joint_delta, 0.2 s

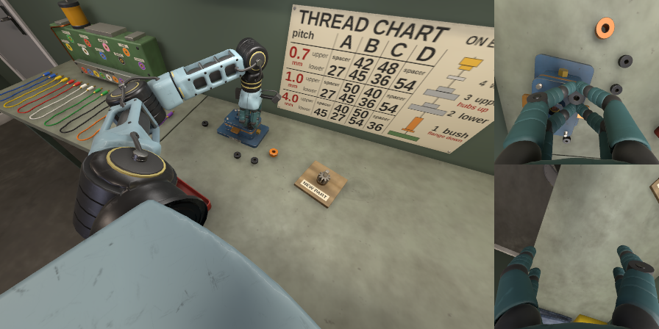R joints 168 50 -147 116 -47 87 172, 376 -249 270, -1 0 -100, 66 75 -1, 112, tips 19 -66 131, 19 66 131, -19 66 131, -19 -66 131. L joints 51 71 -43 96 -101 100 -131, 462 420 85, 0 0 -100, -87 -50 0, 0, tips 19 4 131, 19 -7 131, -19 -7 131, -19 5 131. Torso joints 681. Base. Head 47 52. Camera 104 56 514, 42 44 -79, 73 -68 0

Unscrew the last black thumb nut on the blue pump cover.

Ri500500500m500500500r500500500 L488496515498495503908500t500489494i500516492m500516492r500484492 B500500500
